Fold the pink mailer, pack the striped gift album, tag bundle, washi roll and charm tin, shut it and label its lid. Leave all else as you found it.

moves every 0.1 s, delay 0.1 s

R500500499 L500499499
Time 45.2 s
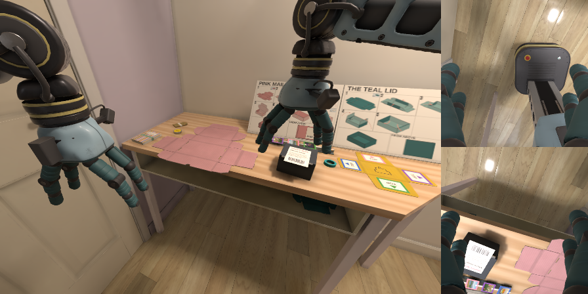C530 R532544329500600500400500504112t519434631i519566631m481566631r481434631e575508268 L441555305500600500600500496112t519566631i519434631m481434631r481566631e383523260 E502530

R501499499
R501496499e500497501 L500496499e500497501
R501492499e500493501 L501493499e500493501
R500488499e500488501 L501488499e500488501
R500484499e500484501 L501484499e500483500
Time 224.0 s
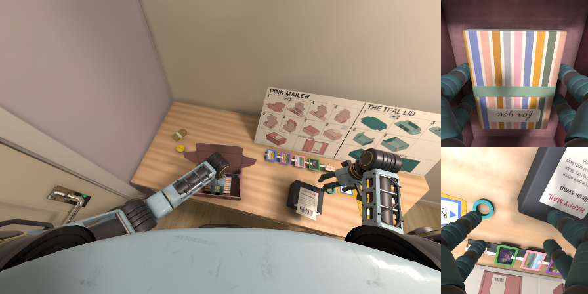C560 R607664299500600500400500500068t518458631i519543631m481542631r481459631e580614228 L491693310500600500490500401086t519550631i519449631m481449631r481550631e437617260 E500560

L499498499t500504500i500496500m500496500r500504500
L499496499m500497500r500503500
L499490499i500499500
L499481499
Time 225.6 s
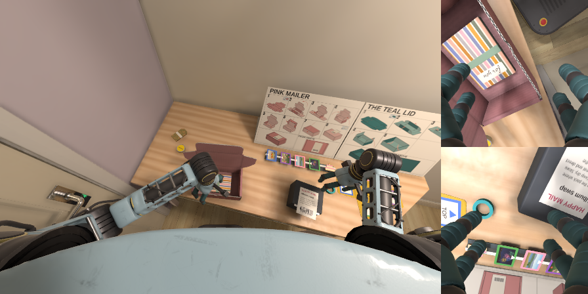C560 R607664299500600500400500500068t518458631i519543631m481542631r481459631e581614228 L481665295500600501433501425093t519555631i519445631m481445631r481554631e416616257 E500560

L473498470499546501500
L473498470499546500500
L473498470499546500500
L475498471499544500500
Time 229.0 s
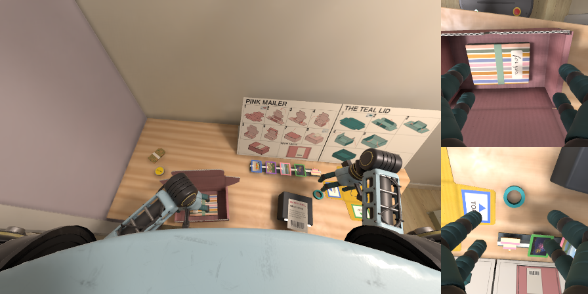C561 R607665298500600499400500500068t518458631i519543631m481542631r481459631e580613225 L467665278499600499400499500093t519555631i519445631m481445631r481554631e410616225 E500560

R497497495501500500500
hold
hold
hold
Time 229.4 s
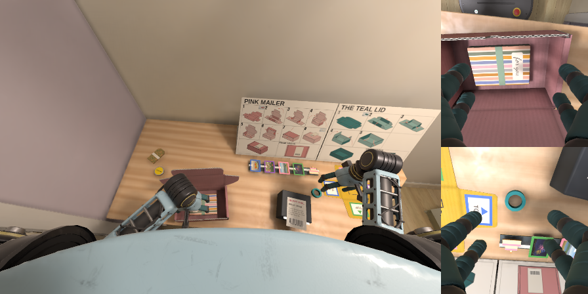C560 R608664300500600500400500500068t518458631i519543631m481542631r481459631e581614230 L468664280500600501400500500093t519555631i519445631m481445631r481554631e411616230 E500560

hold
hold
hold
R498517496502504500500t500505500i500494500m500495500r500506500 L475501497t500495500i500505500m500506500r500496500
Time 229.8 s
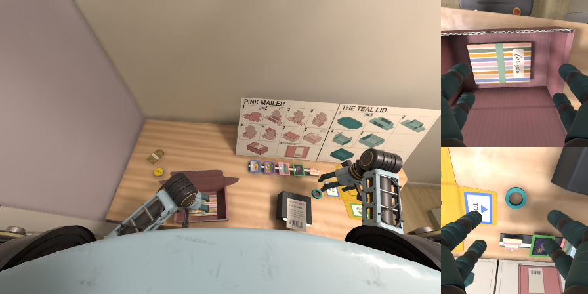C560 R607664299500600500400500500068t518458631i519543631m481542631r481459631e580614228 L467664279500600500400500500093t519555631i519445631m481445631r481554631e410616228 E500560

R498537496503509499500i500490500 L452502496
R497553494505516499500t500505500m500495500 L431503495t500495500i500505500r500496500
R497555493506519498500t500505500i500495500m500495500r500505500 L423502495500497500500t500499500i500502500r500499500
R497542493506516499500t500505500i500497499m500495500r500504500 L421502494500483500500t500495501i500508501m500508501r500493501e452457471
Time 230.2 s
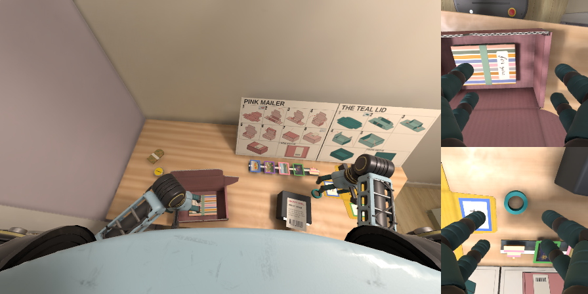C560 R607673299500600502400500507057t518463631i519535631m481538631r481463631e578615227 L457665279500600500400500500084t519550631i519450631m481450631r481551631e401611225 E500560

R498524495504510499500t500501500m500498500r500502500 L422502496501466500500t500499500i500502500m500501500r500497500e467461466
Rt500505499i500491498m500492499r500508499 L426502504501453501500t500496500i500506500m500506500r500494500e485472466
Rt500501500i500499500m500499500r500501500 L431501515501446501500t500501500i500498500m500498500r500501500e500488475
Rt500505499i500494499m500493499r500507499 L437501530501443502500t500501500i500498500r500501500
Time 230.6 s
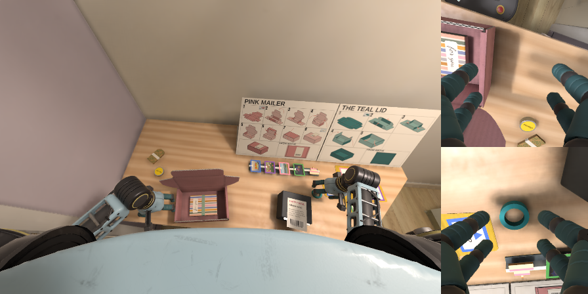C560 R607683298501600507402500521049t518466631i519531630m481534631r481467631e574616226 L433666278501600500404501473077t519547631i519454631m481454631r481547632e390599216 E500560

R500501500t500499501i500503501m500501501r500498501 L444501544501442502500m500497500
L454504556501442502500
Ri500504501 L465508563501441501500
Rm500501500 L477514568500441501500
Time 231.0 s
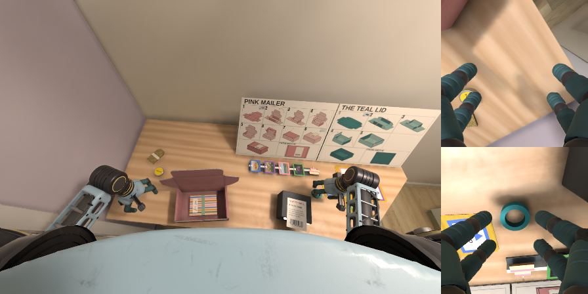C560 R607683298502600507402500521046t518468631i519530631m481531631r481469631e573616226 L415666290499600501436500423080t519548631i519452631m481452631r481547632e394603216 E500560

L487519571500441501500
L495522573500442501500
L499523575501442502500
L501524575501443502500
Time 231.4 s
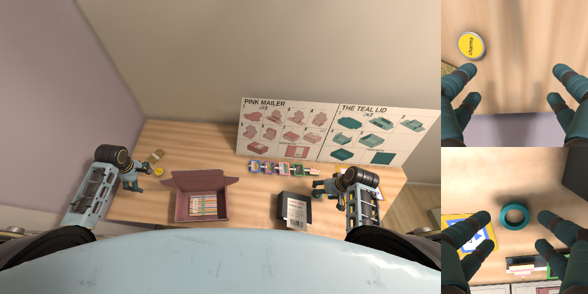C560 R607683297502600507402500521048t518467632i519532631m481532631r481468631e573616226 L408672311498600499493499400080t519548631i519452631m481452631r481547632e404614235 E500560

L502524576501442502500
L502524576500443501500
L503523572500445501500
L504516553500460501500
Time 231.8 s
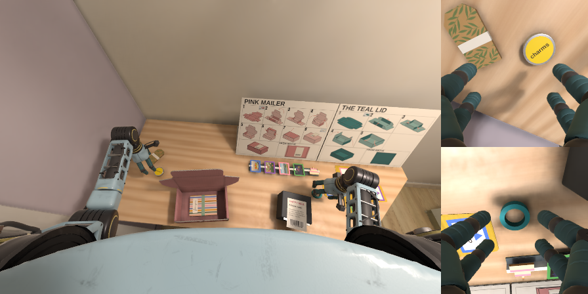C560 R607683297502600507402500521049t518467632i519532631m481532631r481468631e573616225 L406680334498600498553499415080t519548631i519452631m481452631r481547632e416615259 E500560

hold
hold
hold
hold
